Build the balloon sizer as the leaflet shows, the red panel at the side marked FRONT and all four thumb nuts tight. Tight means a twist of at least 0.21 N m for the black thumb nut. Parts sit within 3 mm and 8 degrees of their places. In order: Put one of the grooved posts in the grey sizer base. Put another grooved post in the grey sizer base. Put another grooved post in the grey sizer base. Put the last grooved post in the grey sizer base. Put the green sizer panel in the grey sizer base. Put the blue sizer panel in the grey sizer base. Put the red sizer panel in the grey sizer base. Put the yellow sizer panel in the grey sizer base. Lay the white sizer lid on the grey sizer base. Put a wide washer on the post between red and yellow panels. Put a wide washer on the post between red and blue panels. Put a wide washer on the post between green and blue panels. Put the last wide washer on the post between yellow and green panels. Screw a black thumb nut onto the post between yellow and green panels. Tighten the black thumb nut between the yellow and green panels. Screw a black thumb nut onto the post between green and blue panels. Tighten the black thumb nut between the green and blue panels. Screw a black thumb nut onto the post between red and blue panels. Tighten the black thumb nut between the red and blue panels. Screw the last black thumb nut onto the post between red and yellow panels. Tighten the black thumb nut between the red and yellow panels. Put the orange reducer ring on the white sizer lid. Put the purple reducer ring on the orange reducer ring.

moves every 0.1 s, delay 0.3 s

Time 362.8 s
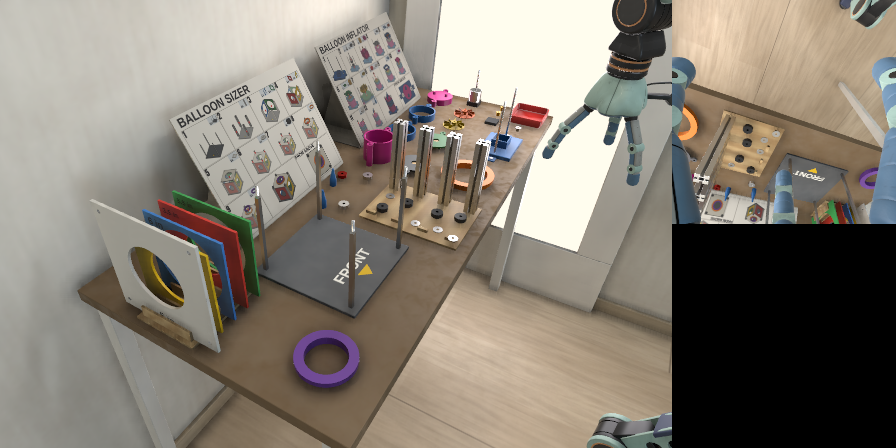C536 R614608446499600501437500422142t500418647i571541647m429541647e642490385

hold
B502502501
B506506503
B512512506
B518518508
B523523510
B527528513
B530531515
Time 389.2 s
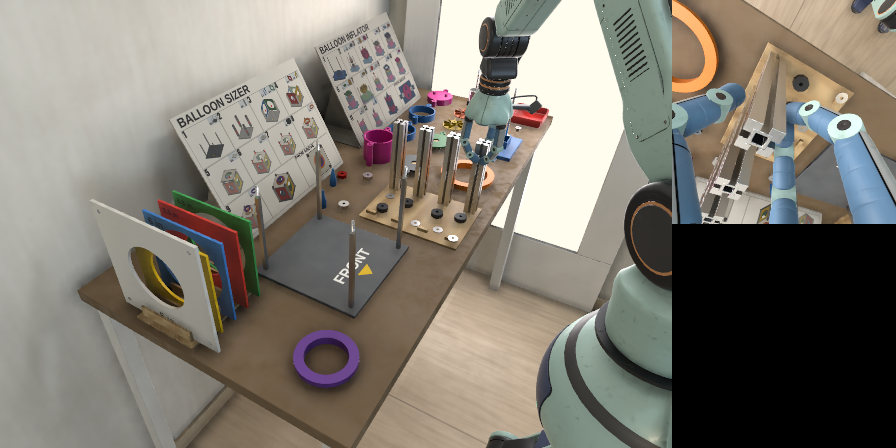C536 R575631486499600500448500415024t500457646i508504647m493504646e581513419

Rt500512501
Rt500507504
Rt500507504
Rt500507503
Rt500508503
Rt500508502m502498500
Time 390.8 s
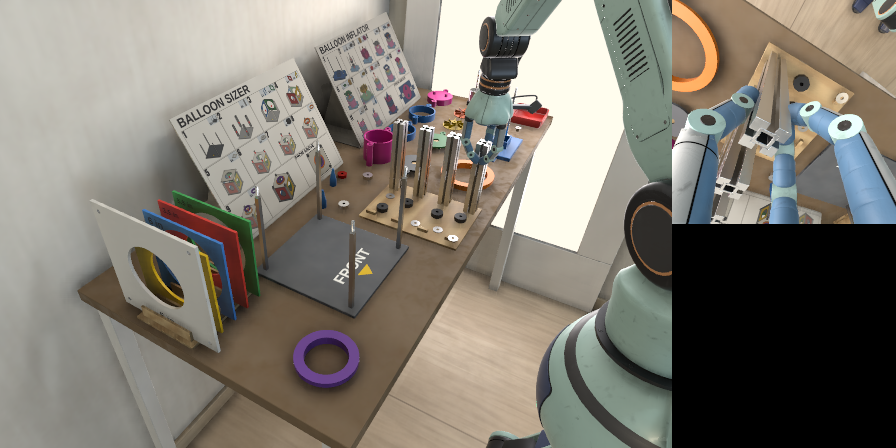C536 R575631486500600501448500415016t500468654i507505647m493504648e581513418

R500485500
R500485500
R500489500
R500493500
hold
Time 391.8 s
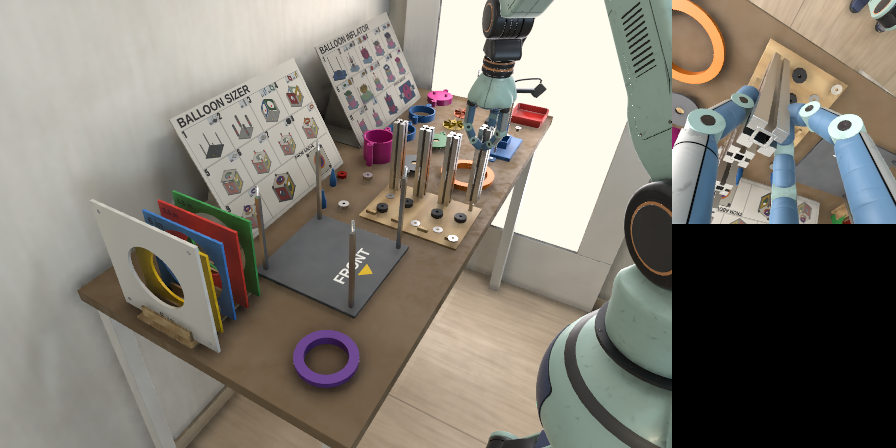C536 R575622486499600501448500415016t500468654i507505646m493504648e581510415

R495471496
R490464490
R484463483
R478463477500499500500
R475467474
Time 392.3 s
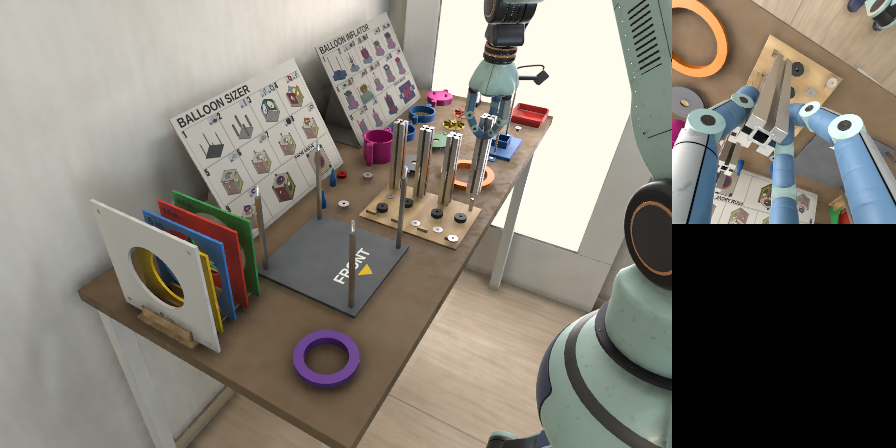C536 R574613485499600501448500415016t500468654i507505646m493504648e581506410

R471473470
R469479467499499500500
R467484465
R467487465499499500500
R466488464
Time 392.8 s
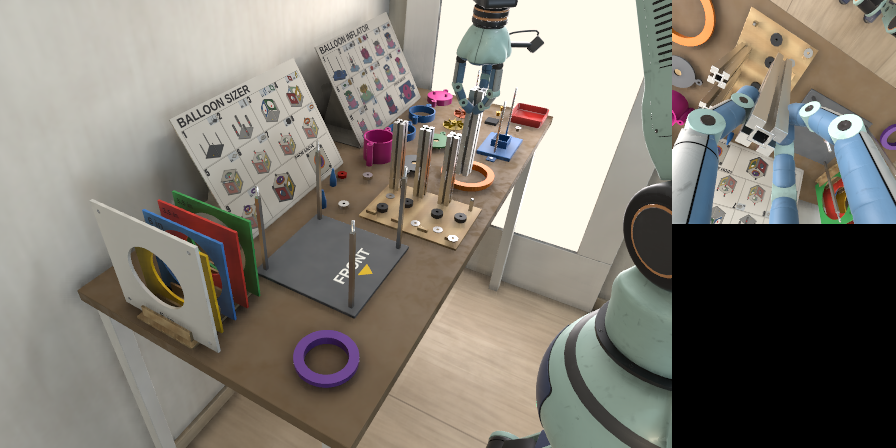C536 R560594470500600501449501414016t500468654i507505646m493504648e579495391

R467488464500499500500
R467488464
R466488464
R466489464499499500500
R466489464
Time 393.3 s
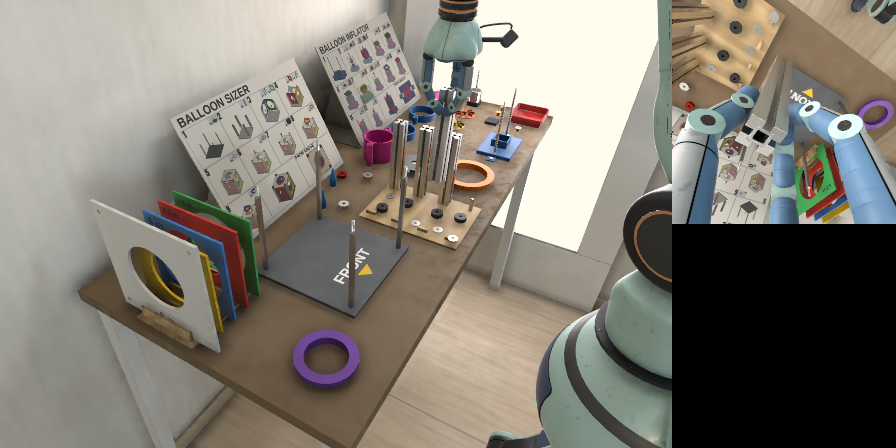C536 R542587450500600502450502413016t500468654i507505646m493504648e578491377

R465488464
R466489464
R465490464500499500500
R466491465
R467494465499499501500
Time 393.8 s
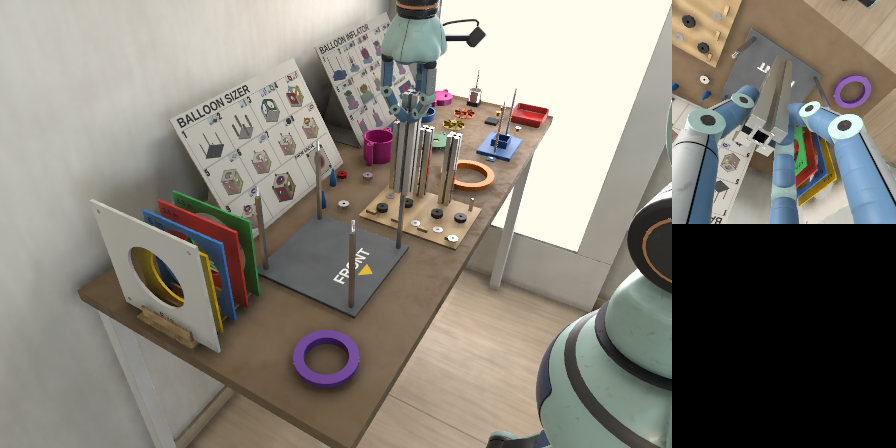C536 R525581432501600501451502413016t500468654i507505646m493504648e579489370

R470497469
R478500477
R486501485
R493501494
R498500499
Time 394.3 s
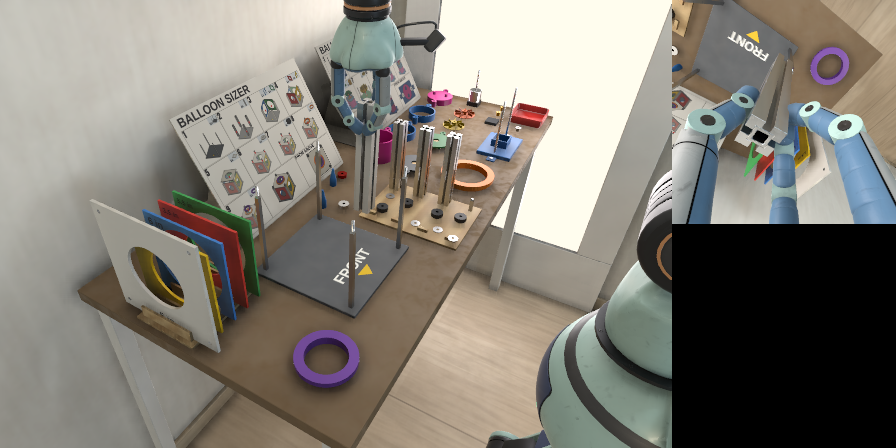C536 R507577412501600502452502412016t500468654i507505646m493504648e576489367

hold
hold
hold
R501501500501500500500
R501501499503500499500
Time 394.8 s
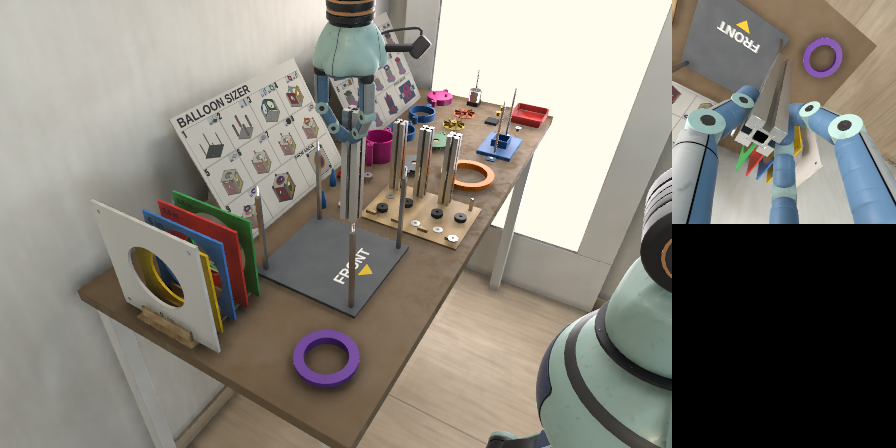C536 R503577408500600501452501412016t500468654i507505646m493504648e575490367

R500502498504500499500
R500502497503500499500
R501503498502500499500
R500505499
R500505500
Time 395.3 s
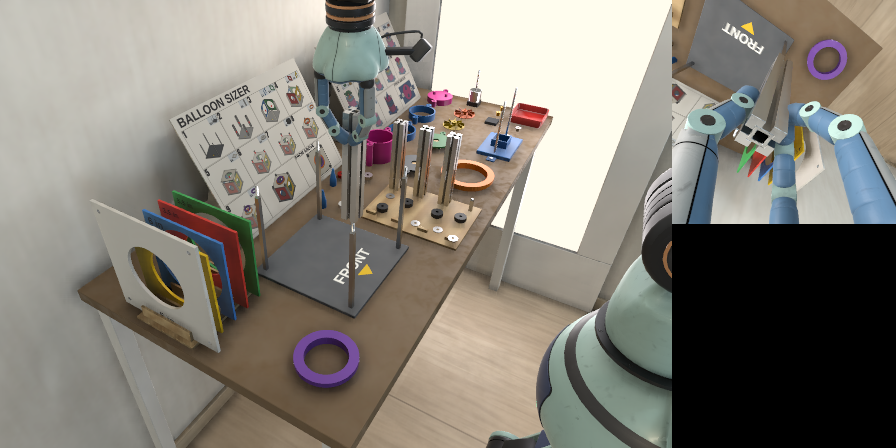C536 R503578408501600505452505412016t500468654i507505646m493504648e575489367

R500505500
R500505500
R500505500
R500504500
hold
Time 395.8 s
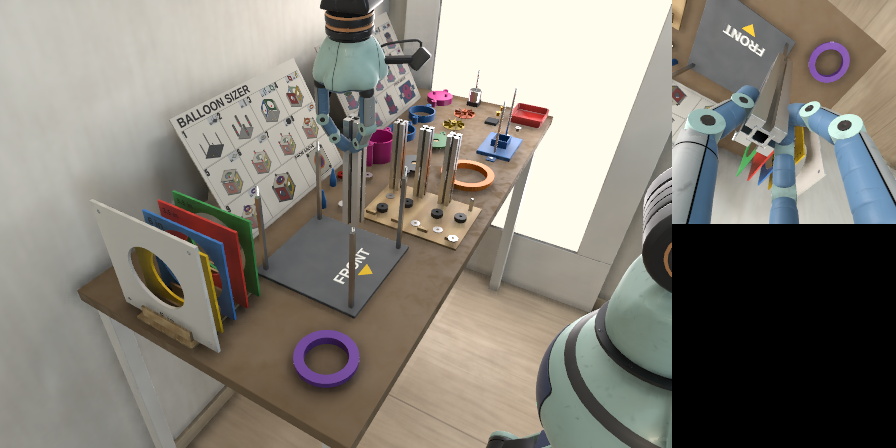C536 R503581408502600506452506412016t500468654i507505646m493504648e575490367

hold
R500500500
hold
R500501500
R500502500
R500506500
R501510500
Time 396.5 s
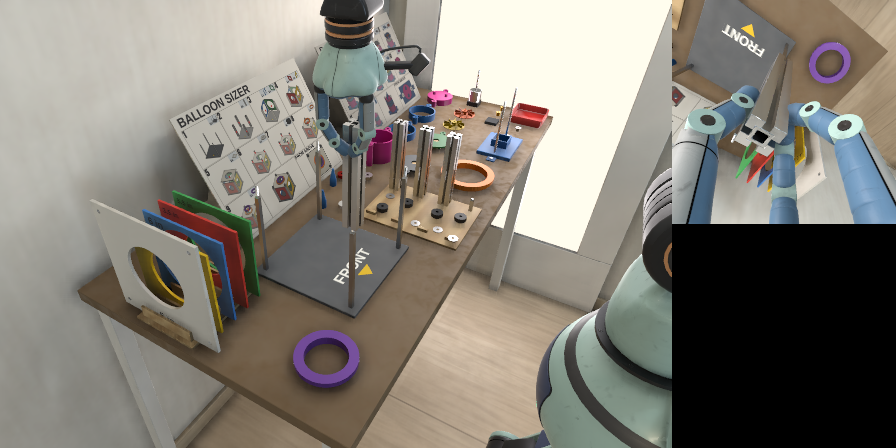C536 R503582408502600506452506412016t500468654i507505646m493504648e574490367

R500514500501500500500
R500520500
R500527500
R500534500
R500538500
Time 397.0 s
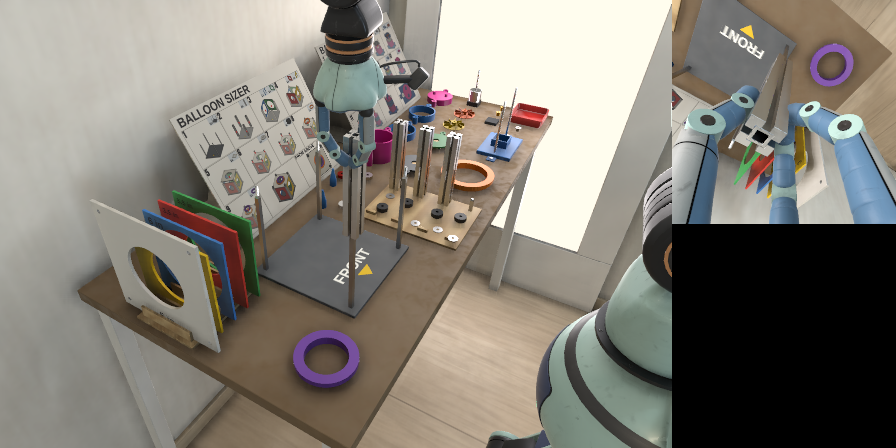C536 R503588408502600507452507412016t500468654i507505646m493504648e573490368

R500539500
R500539500
R500539500
R500538500
R500535501
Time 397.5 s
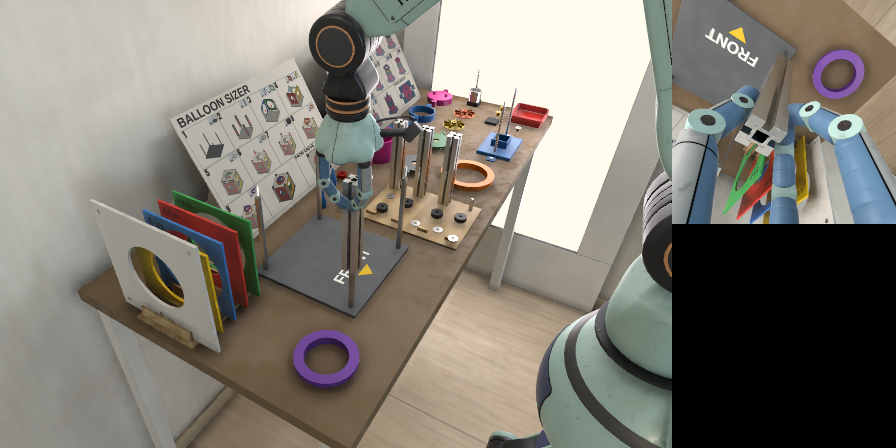C536 R503608408502600507452507412016t500468654i507505646m493504648e565494372

R501530501
R500522500i500499500m499500498
R500514500i500498501m498500499
R500507500i500497501m497500499
R500503500i500494499m499497498
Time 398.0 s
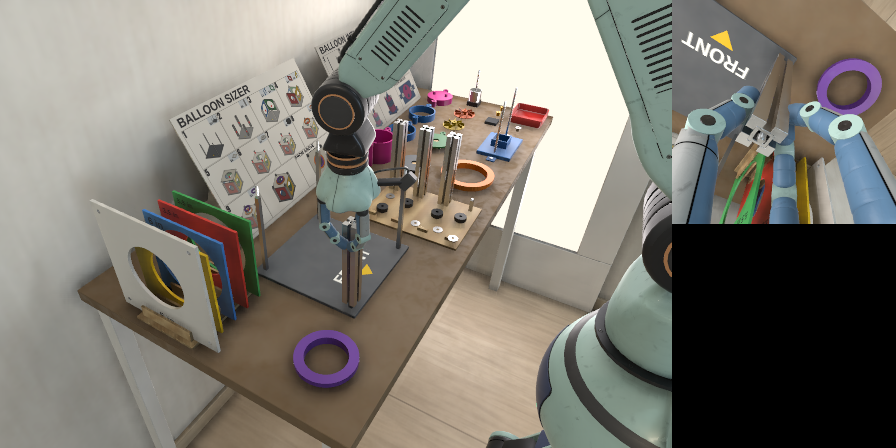C536 R503628408502600507452507413016t500468654i507505647m493505647e553501378

Ri499491498m501494498
Ri499489496m503492498
hold
hold
Rt500490498i499498498m502498500
Rt500493498i498497498m503497500
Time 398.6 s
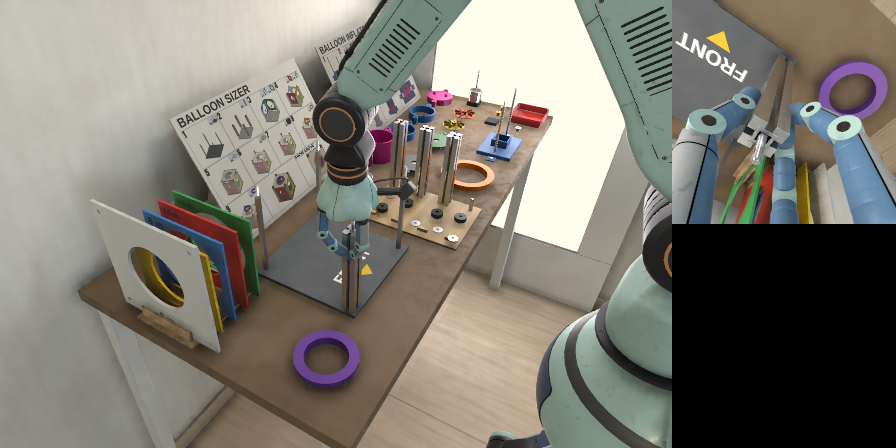C536 R503630408502600507452507413017t500469654i507506648m492506646e551502379

Rt500493497i498496497
Rt500490498i497495498m503496499
Rt500485498m503496497
Rt500481499i497495499
Rt500484498m500498497
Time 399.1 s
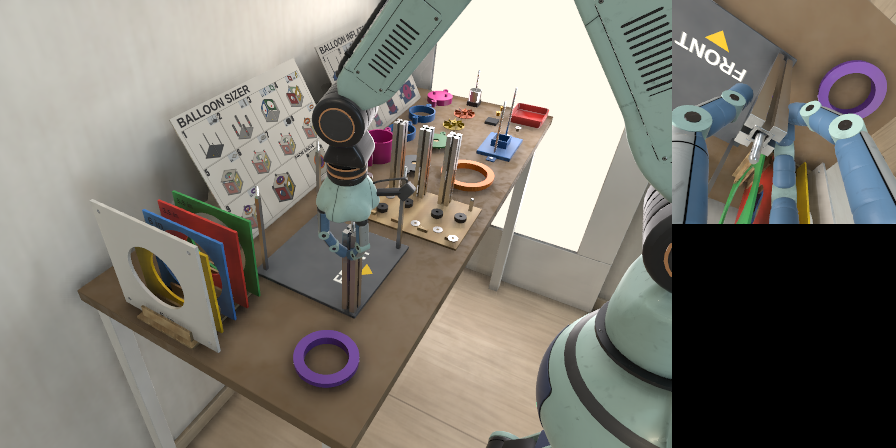C536 R503630408502600507452507412021t500461652i507505646m493504648e551502379

hold
hold
hold
R500500499
R499499498
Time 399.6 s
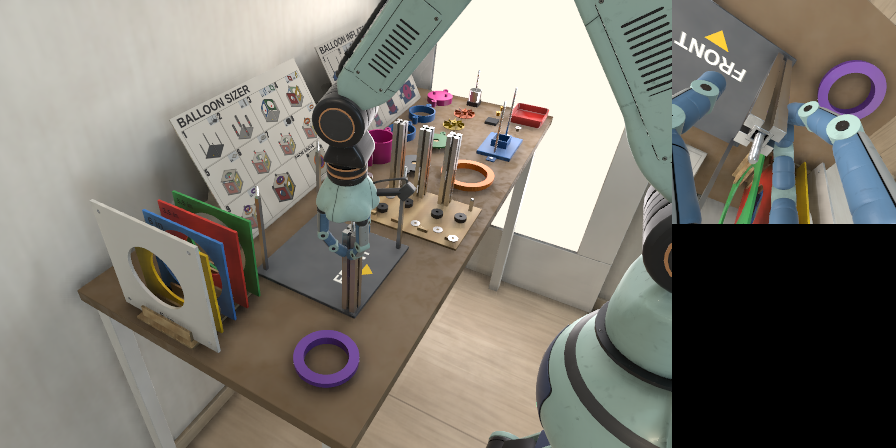C536 R503630408502600507452507413035t500439649i506504647m492504646e551502379

R499495499i501501500m501501501
R499489499t500505500
R500502500t500509499
Rt500510498m501500500
Rt500508498
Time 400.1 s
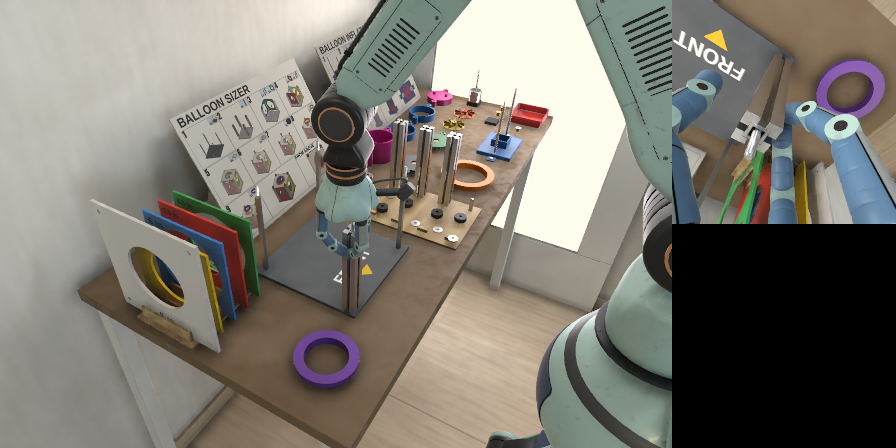C536 R502629407502600507452507413036t500438649i507503647m492503646e553501378

hold
R501500500t500502500
R501499500t500501500
R500494500t500501500
R500487500
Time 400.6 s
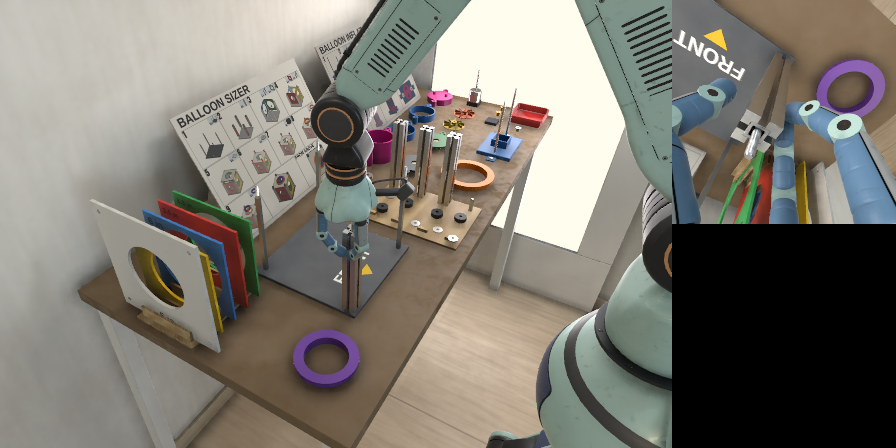C536 R502630407502600507452507413029t500450647i508504647m493504647e551502379

R500479500
R500472501
R503467505
R508468511
R515475521
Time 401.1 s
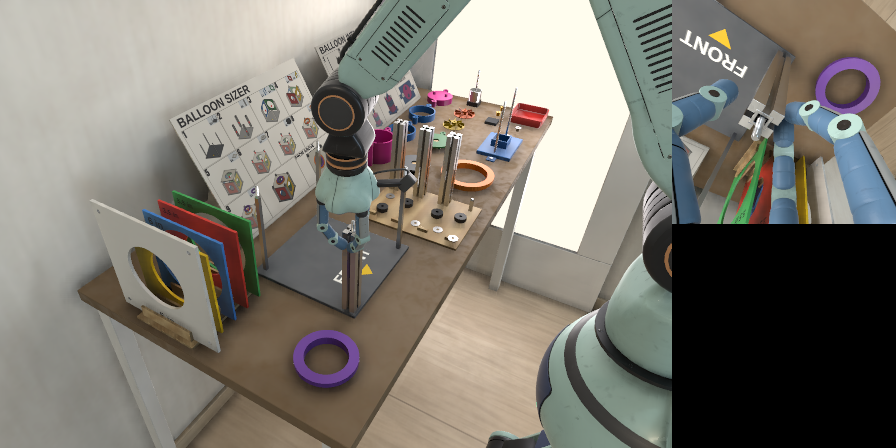C536 R502625407502600507452507412028t500451647i508504647m493504647e555499377

R521482530499501500500
R525490537
R528495541499501500500
R529499543499501500500
R529501543
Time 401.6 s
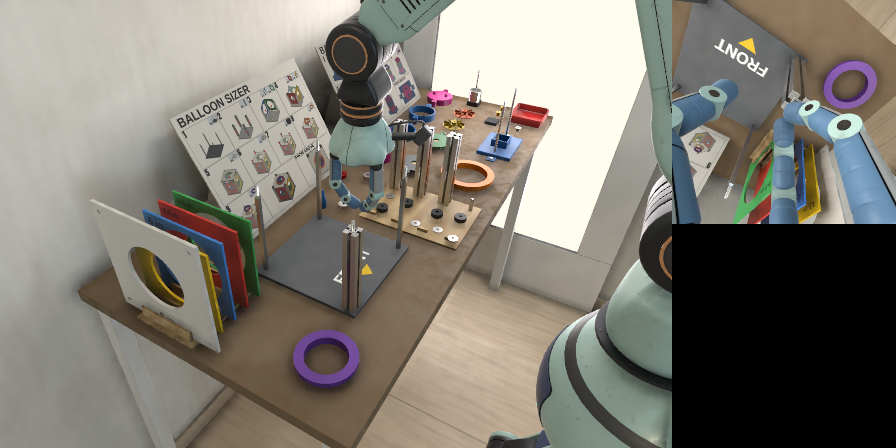C536 R510609418501600506451506413028t500451647i508504647m493504647e566494376

R529501543500501500500
R529501543500501500500
R529503542499501500500
R529503542
R528504542500501500500
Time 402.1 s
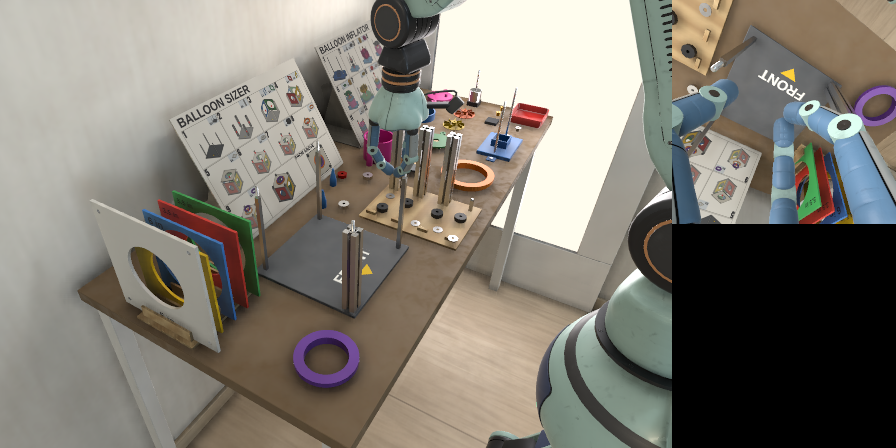C536 R526609442501600504450504414028t500451647i508504647m493504647e569496385

R528505542
R529506543500501500500
R529507542500501500500
R529508542500501500500
R528509541500501501500
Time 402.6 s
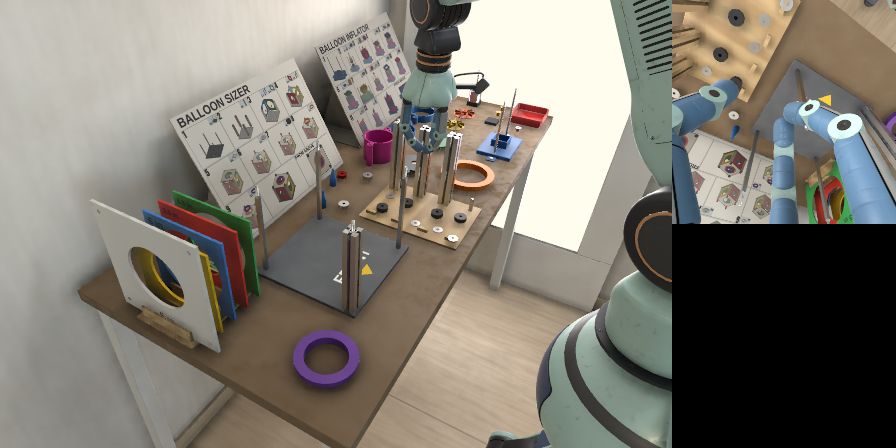C536 R541610463500600502449502414028t500451647i508504647m493504647e570500396

R526509539
R523509534500500500500
R516507524
R510505514
R504502506
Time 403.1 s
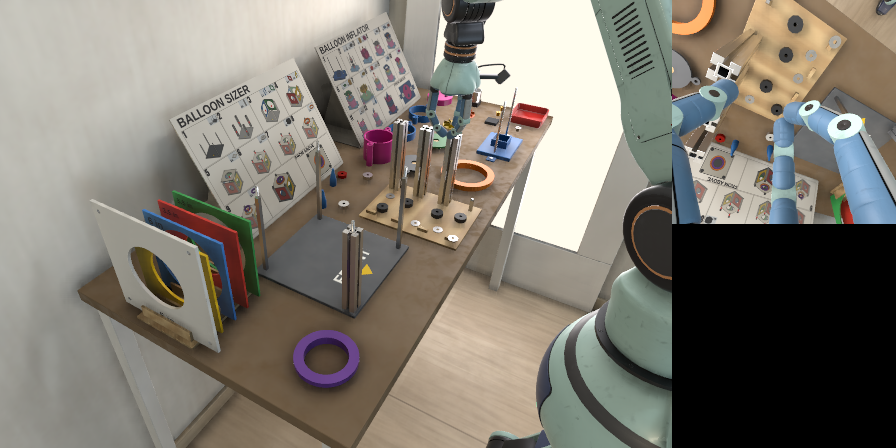C536 R557615486499600501448500415028t500451647i508504647m493504647e575509412

hold
hold
R499503500
R498507500
R498513501
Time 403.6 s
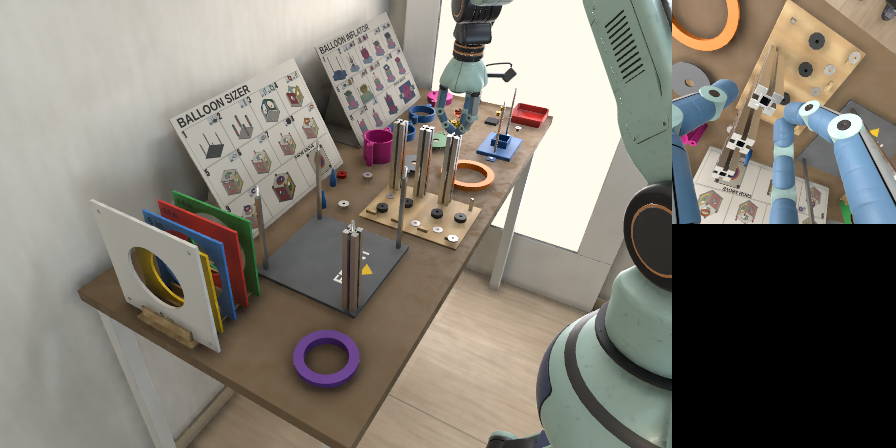C536 R562617493499600501448500415028t500451647i508504647m493504647e576513418

R498518501
R499521500
R500521500501501500500
R500517501
R501513502
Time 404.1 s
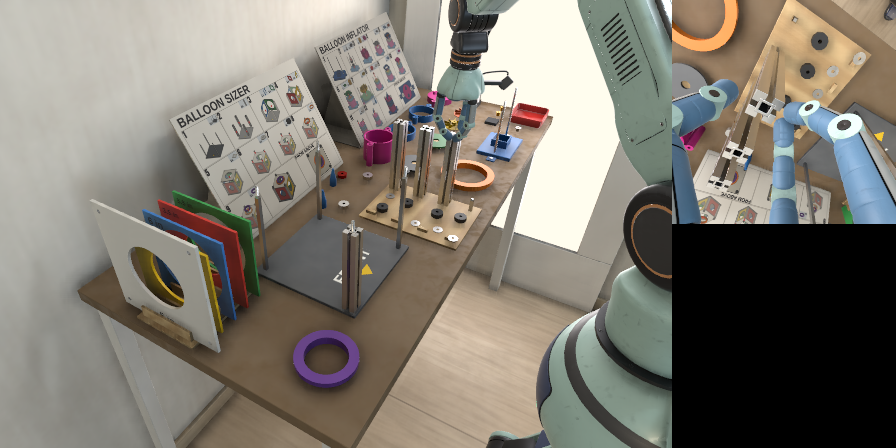C536 R561624493499600501448500415028t500451647i508504647m493504647e575517420

R501507502
R501502501
hold
R500500500
hold
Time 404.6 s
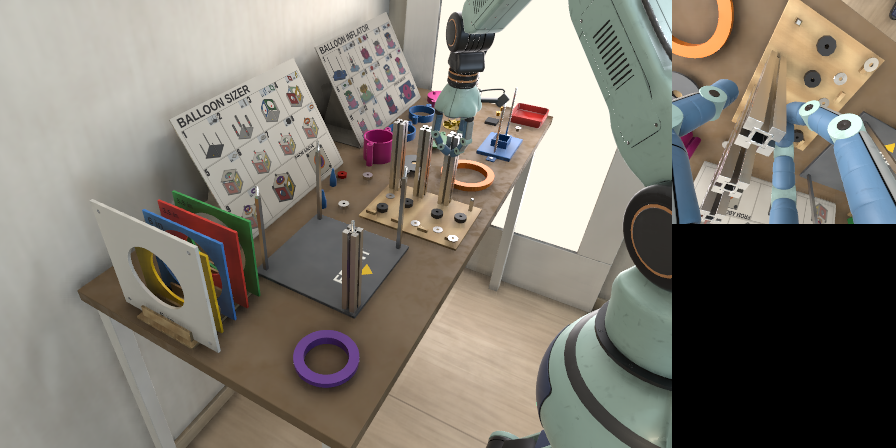C536 R561631494499600501447501415028t500451647i508504647m493504647e575519423

hold
Rt500516500
Rt500507504
Rt500507504
Rt500508503
Rt500513501
Rt500515499
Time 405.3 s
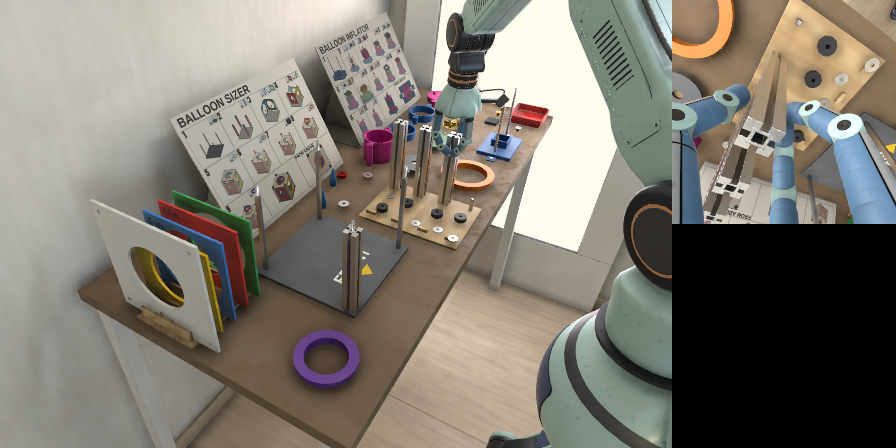C536 R561631494499600502447501415022t500460650i508504647m493504647e575519423

Rt500517498m501499500
Rt500517497i498497499m501497500
Ri498493498m501493499
Ri497488496m502489497
R500501500i496485494m503486494
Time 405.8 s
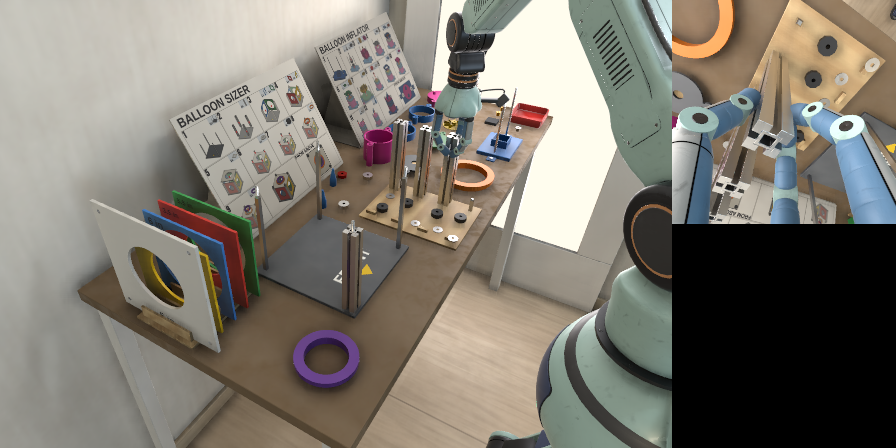C536 R561630494499600502447501415018t500471652i508509648m493508648e575519423

Ri494484493m503485494
R500500500
R500495500
R500488499
R499477498
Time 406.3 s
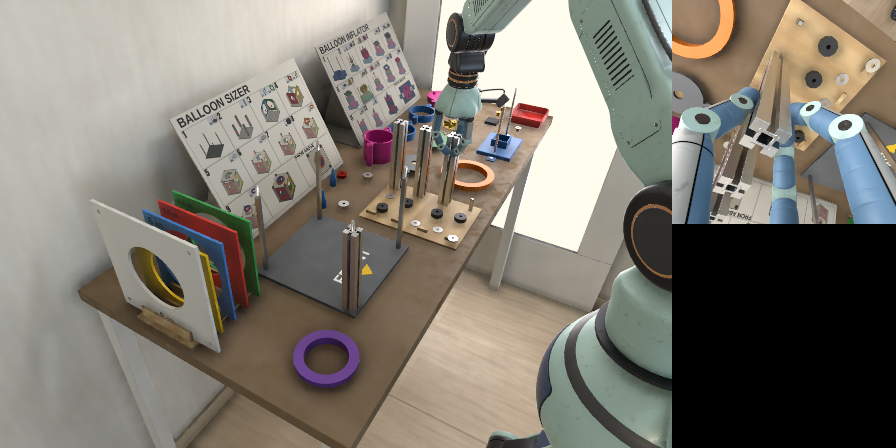C536 R561631494499600502447501415016t500468653i507505647m493504647e575519423

R497466496
R493458491
R489454485
R486454481500500499500
R484455478
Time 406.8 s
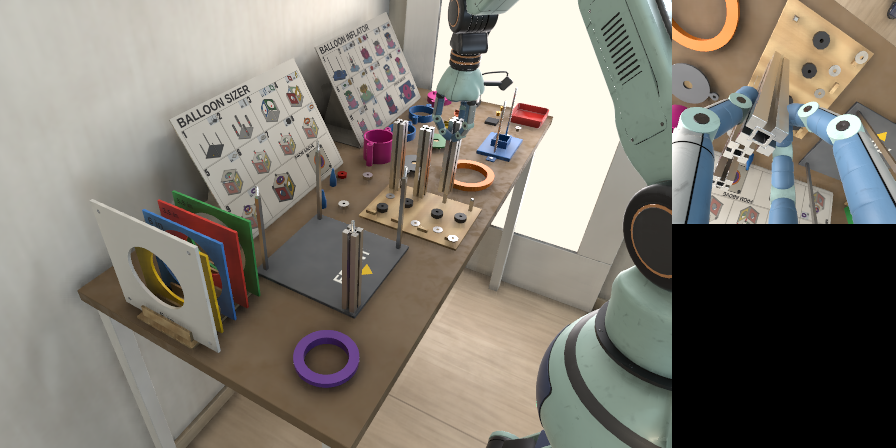C536 R560616492499600502447501415016t500467653i506503646m492503646e576512416

R482458475
R479461471500500500500
R476466468
R474470465500500499500
R473473464
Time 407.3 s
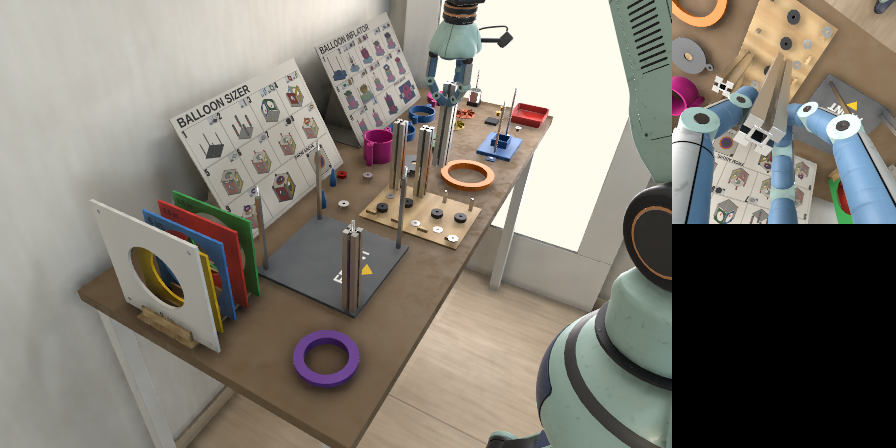C536 R550592479500600503447503415016t500467653i506503646m492503646e575500399

R472475463500499499500
R473481463
R475488465500500500500
R480495474
R487500484
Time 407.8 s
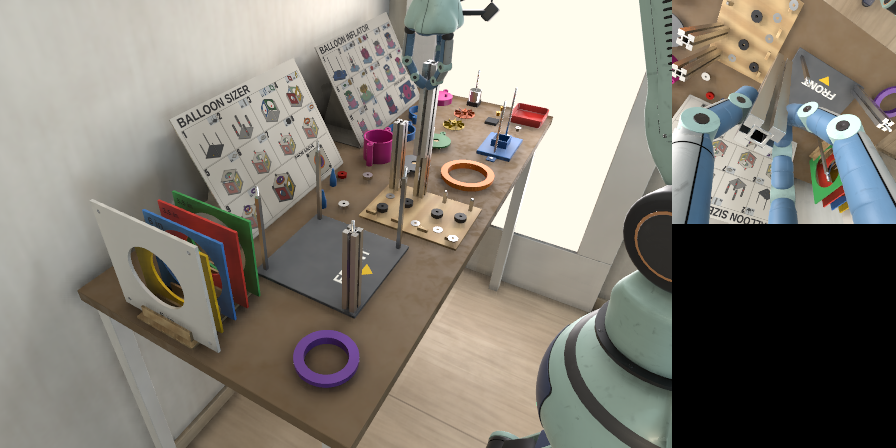C536 R536578459502600504448505415016t500467653i506503646m492503646e575493383

R494501493
hold
R500500500
hold
R500500500
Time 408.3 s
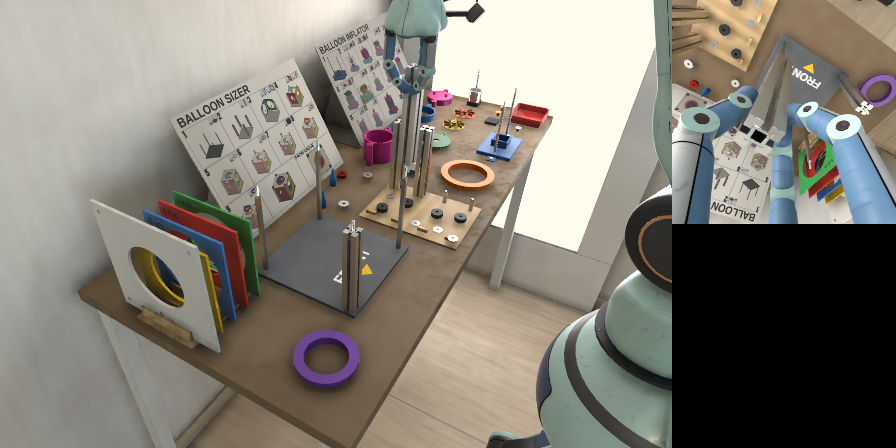C536 R529577451501600504447504415016t500467653i506503646m492503646e575492378

hold
R500500500501500500500
R500500499501499500500
R500501499502497499500
R499501499502496499500
R499501499502497499500
R500502499502498500500
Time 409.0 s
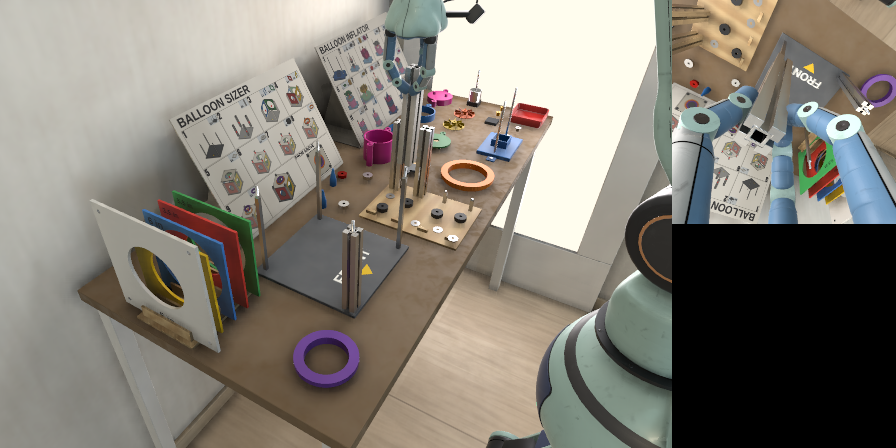C536 R529577450501600505448505415016t500467653i506503646m492503646e575492378

R500503499501498500500
R500504499
R499504500
R499504500
R500505500
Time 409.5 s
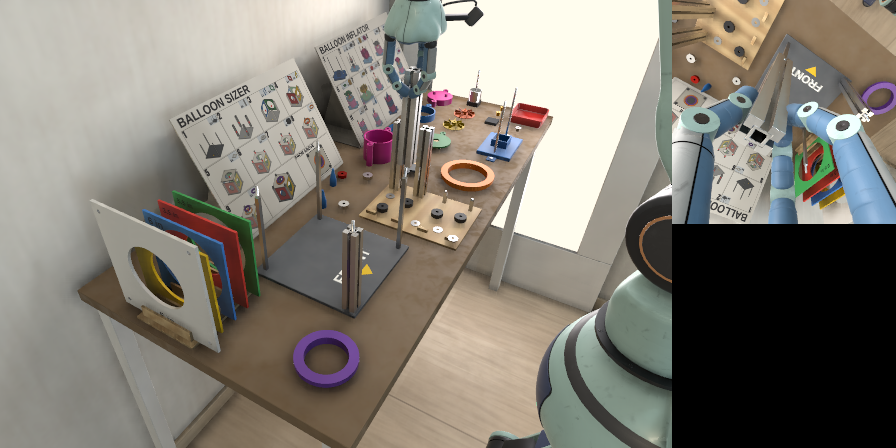C536 R529579450502600508453508412016t500467653i506503646m492503646e575491377

R501505500
R501504500
R500502500
hold
hold
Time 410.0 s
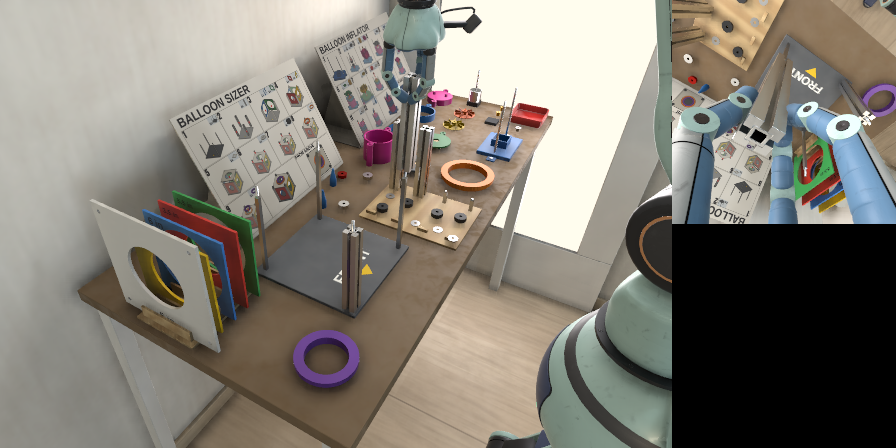C536 R529582450502600508453508412016t500467653i506503646m492503646e575492378

R500501500
R500504500
R500508500
R500512500
R500518500
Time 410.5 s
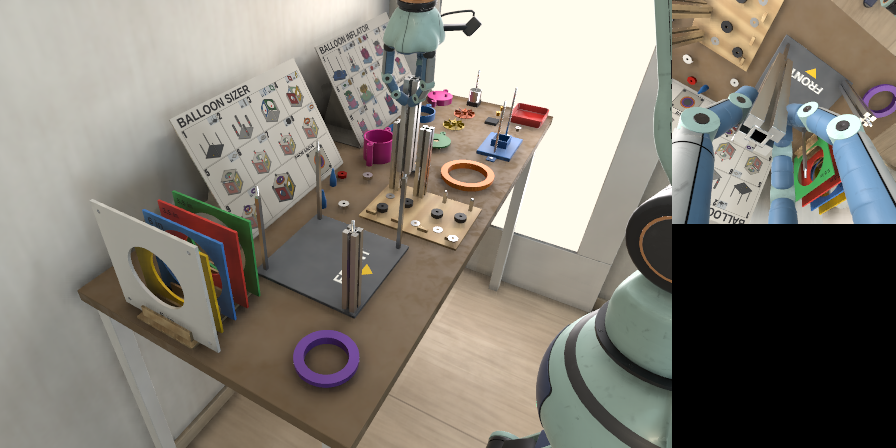C536 R529583450502600508453508412016t500467653i506503646m492503646e575492378

R500524500
R500531501
R500536501
R500538500
R500539500
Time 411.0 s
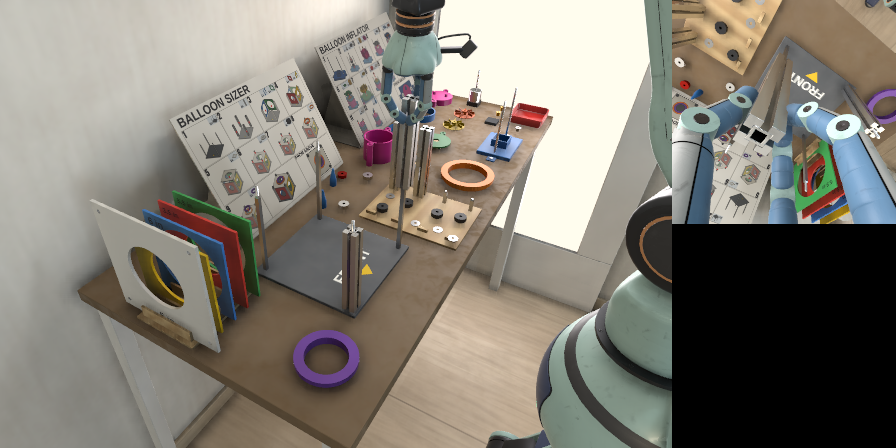C536 R529595450502600508453508412016t500467653i506503646m492503646e572494382

R501540500
R501540500
R500537500
R500532501
R500526501i502501501m501503500
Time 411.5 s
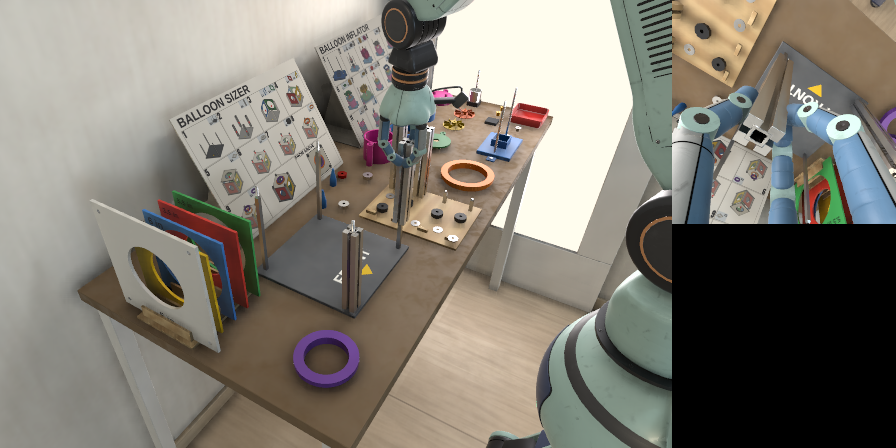C536 R529617450502600508453508412016t500467653i506503646m492503646e565499391

R500519501i503502502m502504501
R500510500i504501502m503504500
R500505499i503497501m503499500
R499502498i501493499m502495498
Ri498489497m501491498
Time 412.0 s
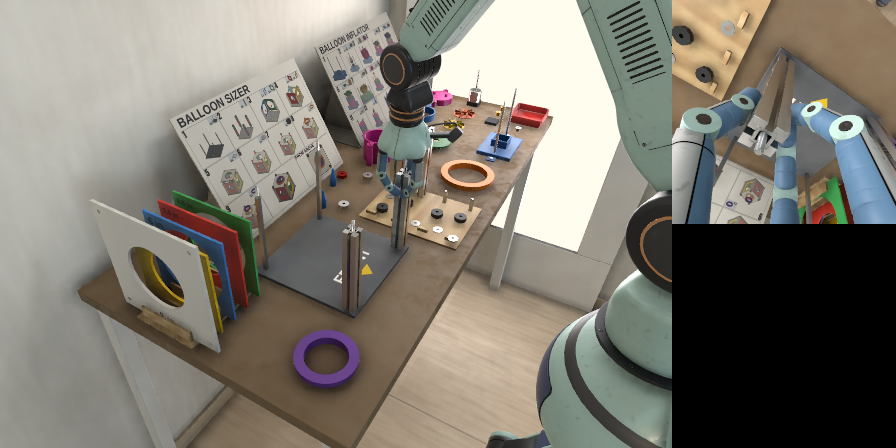C536 R529630451502600508452508412018t500471652i508508648m493508648e561504397

hold
Ri496496497m498496499
Rt500511497m499497499
Rt500504499i499499499m500499499
R499498499t500499500i503500501m500501500
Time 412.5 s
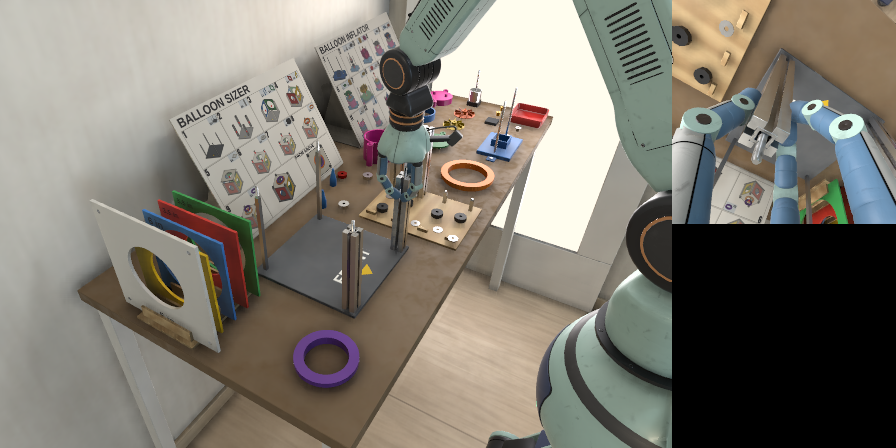C536 R529630451502600509452509412017t500470653i509506648m494506647e561505397

Rt500497500i505501501m498502500
R500497499t500496499i506502500m496503500
R500494499t500494495i515507499m485507500
R500490500t500487493i522512499m476512500
R500482501t500489495i523512499m475512499
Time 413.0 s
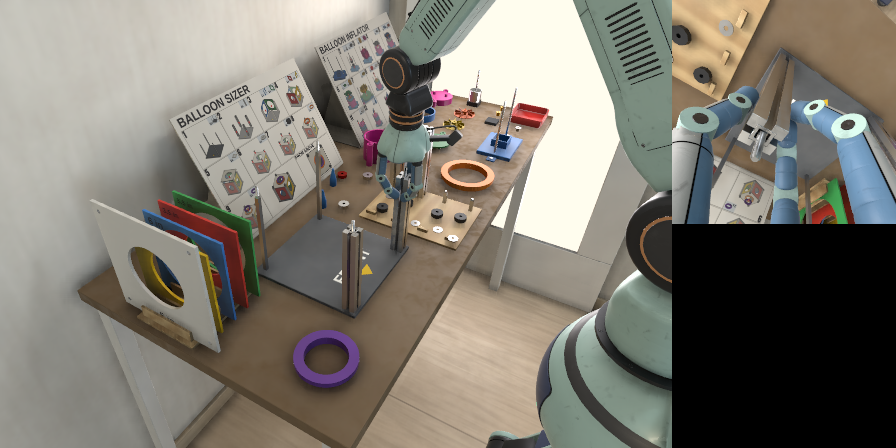C536 R529630451502600508453508412022t500467653i511508648m492508647e561505397

R501474503t500494498m482508499
R505471511t500501500
R509474521499501500500
R513482534498501501500
R516490544497501501500
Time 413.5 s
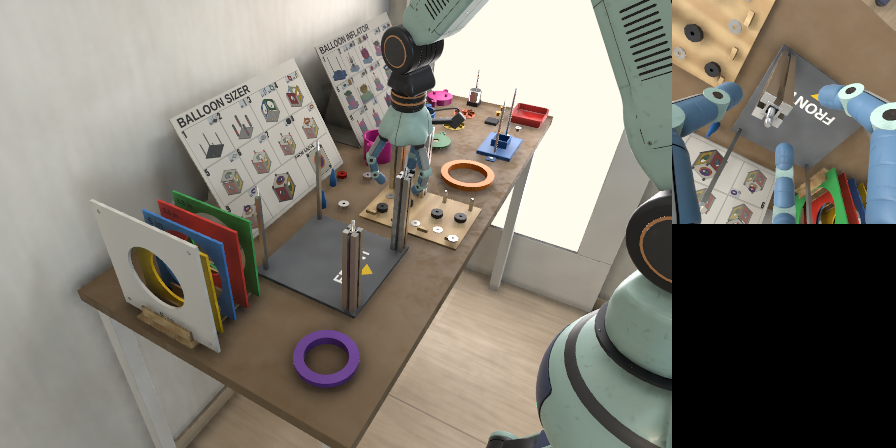C536 R530619453502600509453508412070t500455646i537521647m464521646e565500393

R517496548497502501500
R517499548498502501500
R517501548499502500500
R516503549499502500500
R515505547499501501500
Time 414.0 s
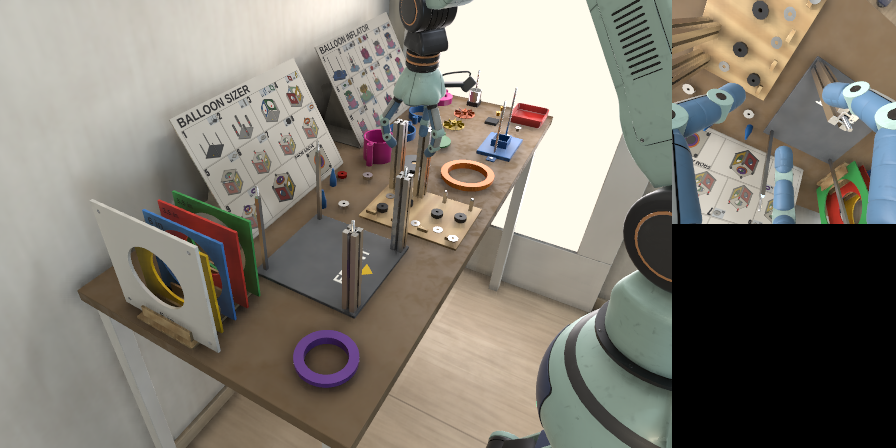C536 R538613476500600503450503413070t500457647i538522647m463521646e568506405

R514507542499501501500
R510507530
R506505518
R503502508
hold
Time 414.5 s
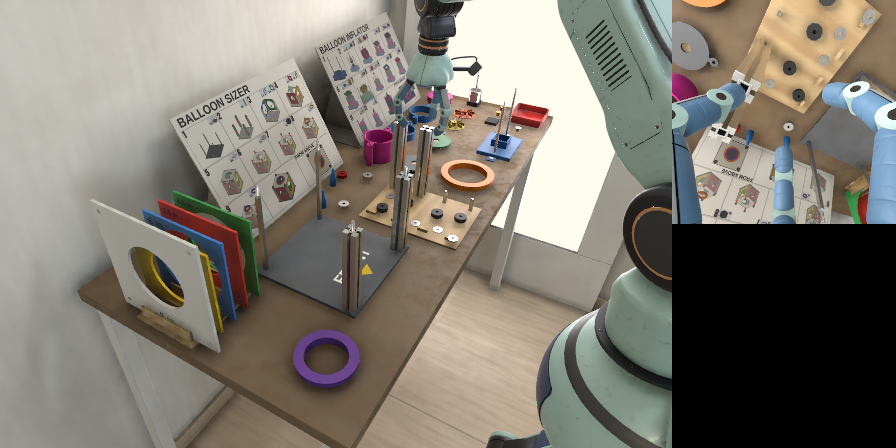C536 R546615498499600500448500415070t500457647i538522647m463521646e569518420

hold
hold
Rt500495500i492495501m507496502
R500500500i494497502m506497502
Ri494497502m506497502
Rt500498500i494497502m506497502
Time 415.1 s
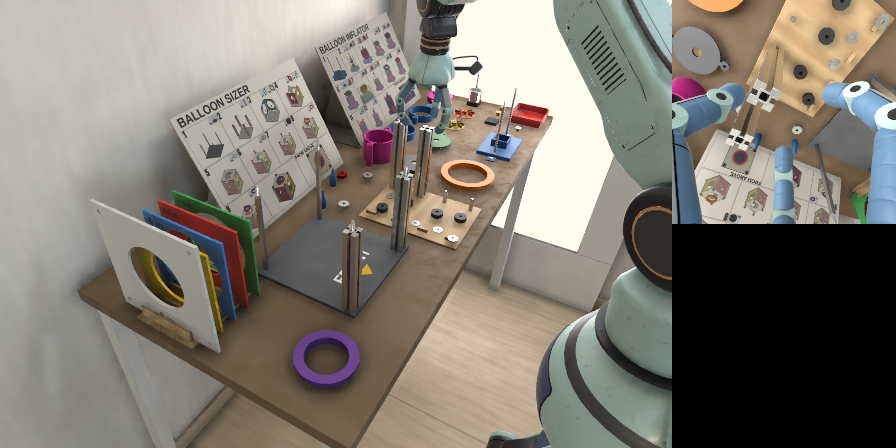C536 R547616501499600501448501415070t500457647i537521647m463521646e570522423

Ri494497502m506496502
Ri494496502m506496502
Ri493496501m507496501
Ri491495499m509495499
Ri490494498m510494498
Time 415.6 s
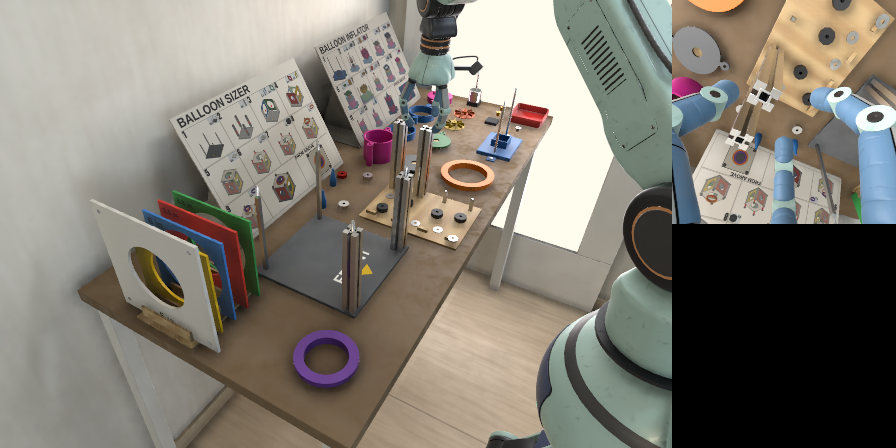C536 R547616501499600501448501415058t500452647i527516650m473516650e570522423

Ri490494498m510494498
Ri490494498m510495498
Ri490494497m510495497
Ri493496498m507496498
R500503500
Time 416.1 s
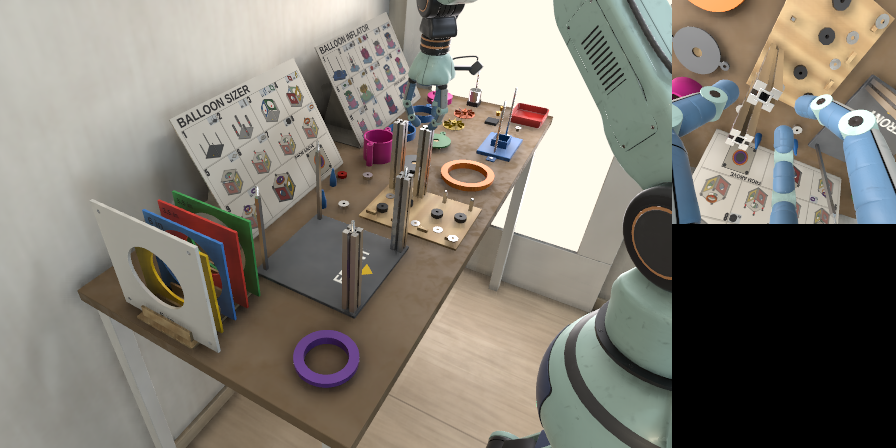C536 R547616501499600501448501415037t500451647i514508649m486508649e570522423

R500508501
R499514501
R499519501499501501500
R500522501
R501522501500500500500
